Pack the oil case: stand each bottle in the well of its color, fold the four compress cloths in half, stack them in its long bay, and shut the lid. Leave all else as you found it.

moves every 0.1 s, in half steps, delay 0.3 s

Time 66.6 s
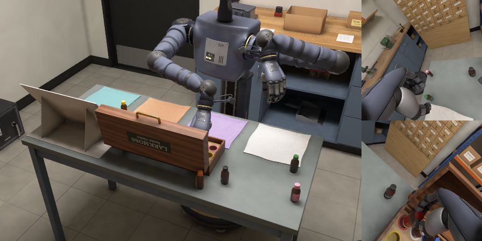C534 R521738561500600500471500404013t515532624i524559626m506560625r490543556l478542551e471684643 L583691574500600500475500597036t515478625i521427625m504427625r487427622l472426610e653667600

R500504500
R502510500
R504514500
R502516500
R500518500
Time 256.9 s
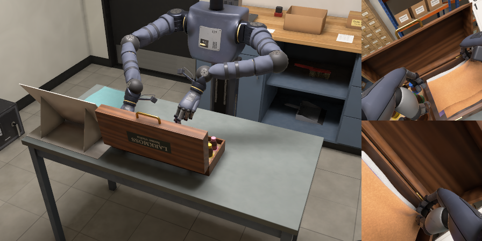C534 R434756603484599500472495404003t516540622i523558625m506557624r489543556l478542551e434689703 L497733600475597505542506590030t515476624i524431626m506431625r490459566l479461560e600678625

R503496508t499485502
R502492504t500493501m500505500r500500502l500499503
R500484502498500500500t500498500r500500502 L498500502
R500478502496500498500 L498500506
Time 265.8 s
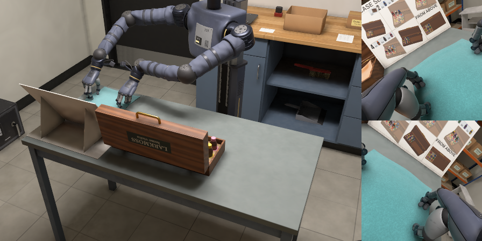C534 R376767714502600497449498414034t516525623i523574625m506575624r490541563l479540557e421690803 L420767691482598506550503587033t516473623i523427625m506425624r490459563l479461557e504710661

Rt499496502m500498501l501501498 Lt499510502i501496501m500500501r500500502l500500503
Rt499495502i500499501r500501497l500501498 Lt499513502i501495501m500498501l500500503
Ri500500501m500499501r500501499 Lt499513502i500496501m500497501
Rt500496501r500501500 Lt499511501r500500502l500500502
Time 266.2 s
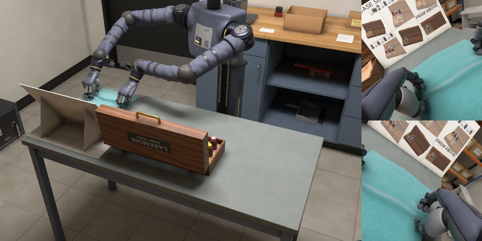C534 R376767714502600496449498414021t516533622i523569624m506569624r490541560l479540555e420690803 L419767691482598506549503587023t516468622i523431624m507428624r490460561l479461555e504710661

Rt500497501i500499500m500499500r500500502l500499502 Lt499509501i500499500r500500502
Rr500500503 Lt499509501m500497501r500500502
Rr500500502 Lt500503501m500498501r500500502
Rt499496500i501500500m500500501r500500502l501500502 Lt500495500i500503500m500501500r500500501
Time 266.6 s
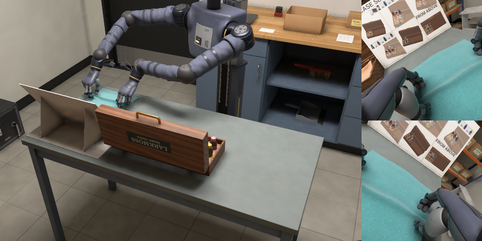C534 R376767714502600496449498414024t516530623i523569625m506569625r490542559l478541553e420690803 L419767691482598506549503587036t515478624i524426626m507427625r490460564l479461559e504710661

Rt499494500i501502500m500502500r500499503l501499502 Lt501490498i499505499m500503499r500500498l500499498
Rt499492501i500503500m500503500r500499505l501499503 Lt501486497i499507499m500506499r500500497l501500497
Rt500493501i500504500r500499503 Lt501489498i500504499m500505499l501499497
Rt500493501m500503500r500500502l500500502 Lt500496500i500501500r500500497l501499498
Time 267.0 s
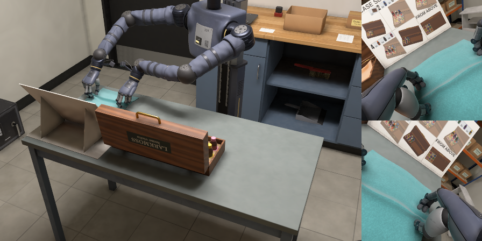C534 R376767714502600496449498414024t515529623i524568625m506569625r490541562l479540556e420690803 L420767691483598506550503587036t515478625i524427625m506427625r490460566l479461559e504710661

R500502500t500497501m500502501 Lt500499500i500501500m499504500r500500497l500500498
Rt500503500i500498500m500499500 Ll500500498
Rt501509498i499495499m500496499r500500498l500501498 Lr500500497l500500498
Rt501514497i499492499m500493498r500500497 Lt499501501l500499498
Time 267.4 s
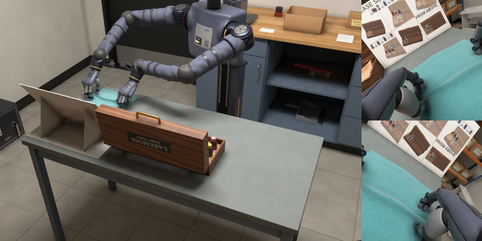C534 R376767714502600496449498414031t515525624i524572625m506571625r490540565l479539559e421690803 L419767691482598506550503587022t516468623i523432624m507429624r490460562l479460556e504710661

Rt501516496i499492499m500492498l501500497 Lr499499499
Rt501514496i500493499m500493498r500500497l501501498 Lt500495499i500503500m500507499r499498499
Rt501510497i500493499m499493499r500500497l501501498 Lt501488496i500507499m500510497
Rt501508498l500500498 Lt501486495i500508499m500511497r500499498l500499499
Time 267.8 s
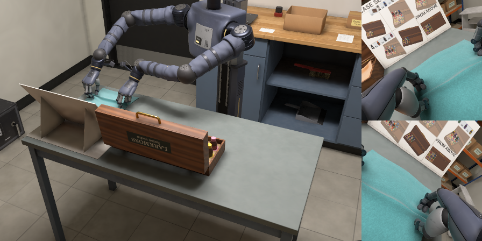C534 R376767714502600497449498414018t516534622i523566624m506567624r490540564l479540557e420690803 L419767691482598506550504587021t516468623i523433624m506430625r490460559l479460553e504710661

Ri499494499m500494499r500500497l500500498 Lt501488496i499506499m500510497r500499498
Rt501509497i499494498m500494498l500500498 L500502500i499505499l500499498
Ri499494498m500494498r499501497l500501498 Lt500493498m500504499
Rt501510496l500501498 Li500505499m499505499r500499499
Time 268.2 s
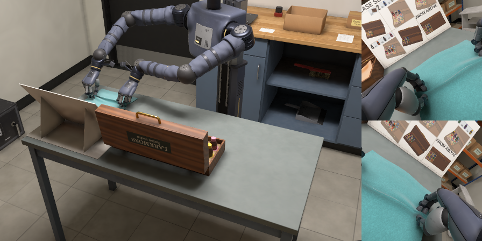C534 R376767714502600496449498414006t516541621i523561624m506562623r491540561l479540555e420690803 L419767691483598506550503587004t517458620i523440624m506439623r490458558l478459552e504710661

R500502500 Lt500492498
Ri499494499r500501498l500501499 Lt500492497i500506498m500506498
Rm500494499l500501499 Lt500491497i499507498m500506498
Rt501510496m500494498r500501499 Lt500491497m500507498
Rt501511496i500493498r500502499
Rt501512496m499494498
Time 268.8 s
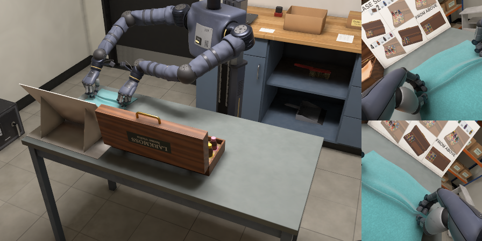C534 R376767714502600496449498414004t516541621i523560624m506560623r490542557l478542552e420690803 L419767691482598506550503587002t517457621i523440624m506440623r490457556l478458551e504710661

Lt500490496i499508498
hold
Rt501512495m500493497 Lm499507497
Ri498493498 Lt500489496
hold
Li499508497m500507497
Rt501513495 Lm500508497
R498500500 L500500500
R498498500 L500498500
R500494500 L500496500t500488495
R500490500 L500490498
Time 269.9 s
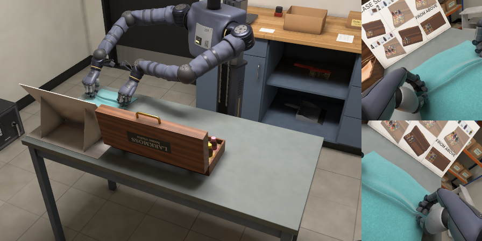C534 R376767714502600496449498414003t516541622i523559624m506559624r490543556l478542551e420690803 L419767691482598506550503587002t517457622i524441625m506441624r490457556l478458551e504710661

R500486500i499492497 L502486498
R500484498 L502484500i498509497
R500482498 L500482500
R500480498i499492498 L500480498
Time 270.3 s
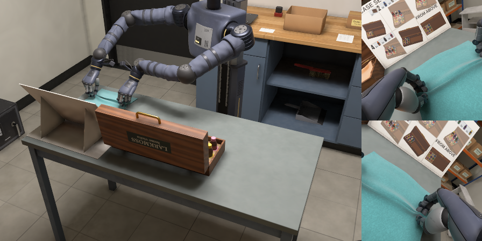C534 R376766714502600497449498414003t516541622i523559625m506559624r490543556l478542551e421690803 L419766691483598506550503587001t517458622i524441625m506442624r490457556l478458551e504709660

R502480500 L502482498
R502488500 L502488500
Rm500493497
Rt501514495
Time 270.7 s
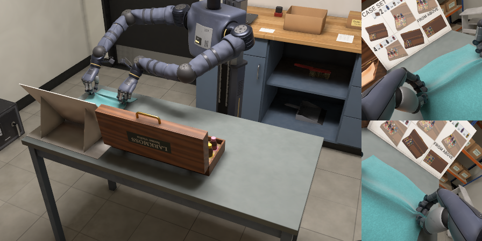C534 R376762714502600496449498414003t516541622i523559625m506559624r490543556l478542551e421689804 L420762691483598506550503587001t517458622i523441625m506442624r490457556l478458551e504708659

hold
R500498500i499492497 L500498500
R502488500m499492497 L500490500
R502478500t501514494i498491497 L502480500e496484494
R502474500i498491497 L502474498
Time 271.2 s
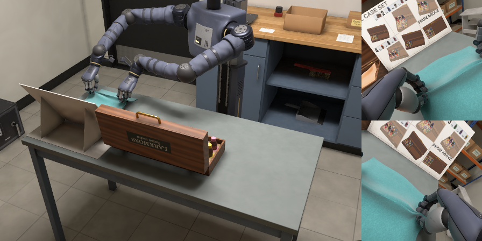C534 R376761714502600496449498414003t516541623i523559625m506558624r490543556l478542551e421688804 L420761691483598506550503587001t517458622i523441625m506442624r490457556l478458551e504707659

R502474498 L502472498
R502474498 L500474498
R500472498 L500474498
R500472498 L502474498
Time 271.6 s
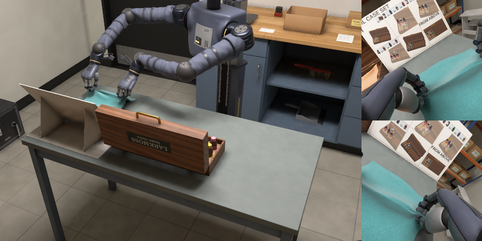C534 R376757714502600496449498414003t516541623i523559625m506558624r490543556l478542551e421687805 L420757691483598506550503587001t517458622i523441625m506442624r490457556l478458551e504705658

R502472500 L502472498
R502472500e502484506 L502472498
R502472500 L502470498
R502472498 L502472498
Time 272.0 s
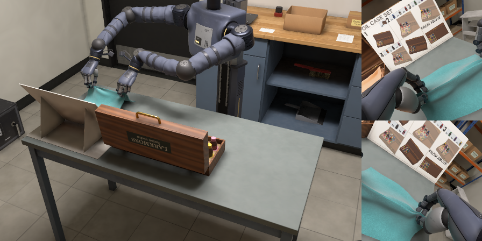C534 R377751713502600496449498414003t516541623i523559625m506558624r490543556l478542551e421685806 L420751690483598506550503587001t517458622i523441625m506442624r490457556l478458551e503702657

R502470496498500498500 L502472498
R504470496 L504470496
R508470495 L506470494e499480490
R513468491 L511470493e501466482
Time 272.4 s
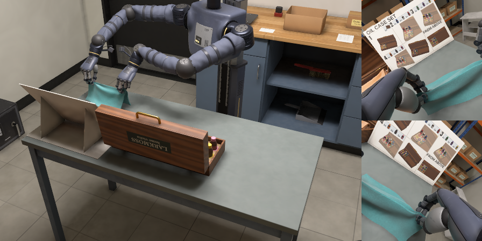C534 R377745713502600496449498414003t516541623i523559625m506558624r490543556l478542551e421682807 L420745690483598506550503587001t517458622i523441625m506442624r490457556l478458551e503699656

R515470489 L515470489e504460478
R519472483 L521472483
R525474480498498500500 L525476480
R530480474 L532480474500498500500
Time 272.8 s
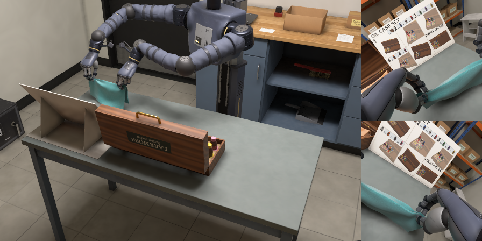C534 R379739712503600496449498414003t516541623i523559625m506558624r490543556l478542551e421681807 L422739689483598506550503587001t517458622i523441625m506442624r490457556l478458551e503695653

R534486470 L536484472
R540488469500498498500e493490485 L540490471
R542490467e495490482 L542492467500498500500
R545492465498498500500e494494477 L545494465
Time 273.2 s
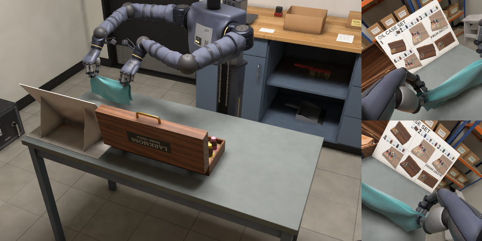C534 R384734708503600495450497414003t516541623i523559625m506558624r490543556l478542551e421679807 L427733685482598506549503587001t517458622i523441625m506442624r490457556l478458551e506691647

R547494463498498500500e494498477 L547494465500498498500
R547494463e494498475 L547492465
R549494465500498498500e494494473 L548494467
R549494465 L548496467500498500500
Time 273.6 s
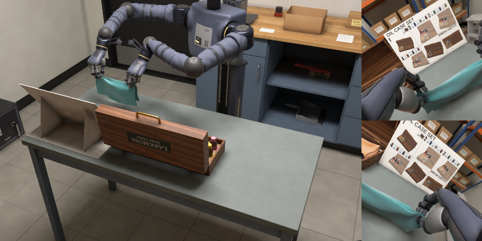C534 R393732700504600494451497413003t516541623i523559625m506558624r490543556l478542551e420678803 L436732678482598506548504588001t517458622i523441625m506442624r490457556l478458551e513691639

R549496465498498500500t501515494 L548496467e543492465
R549498465 L551498465
R549498465500498500500 L550498467
R551498465 L550498467
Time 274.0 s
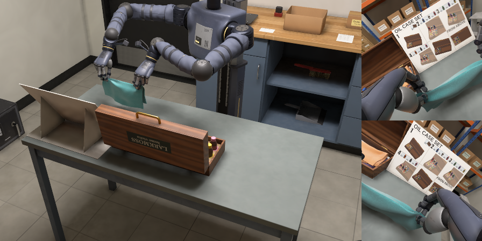C534 R403730693505600494452497412003t516541623i523559625m506558624r490543556l478542551e418677797 L446730671482598506547503588001t517458622i523441625m506442624r490457556l478458551e522691631

R550498467 L550500467500498498500
R550498467 L550500467
R550500467 L550500469
R550500467500498500500 L550498469e558494476
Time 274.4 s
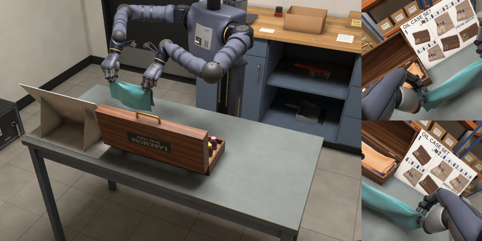C534 R413730685504600494453496412003t516541623i523559625m506558624r490543556l478542551e417677790 L457730663482598506547504588001t517458622i523441625m506442624r490457556l478458551e533690624

R548500467 L550498467e560490478
R549498465 L550498467500498500500e562494480
R551500465 L550500467e563496482
R550498467 L548500467e563494486
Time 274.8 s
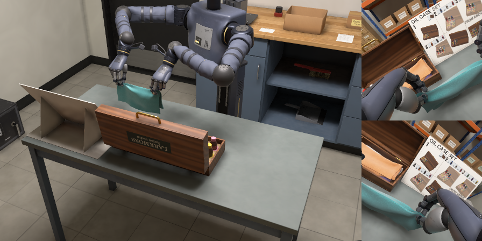C534 R424730678504600494453496412003t516541623i523559625m506558624r490543556l478542551e417677782 L468730657482598506546503589001t517458622i523441625m506442624r490457556l478458551e545690618

R548498469500498500500 L548500469e565494489
R546498469 L548498471
R544500471 L546498473
R542500473 L542500473
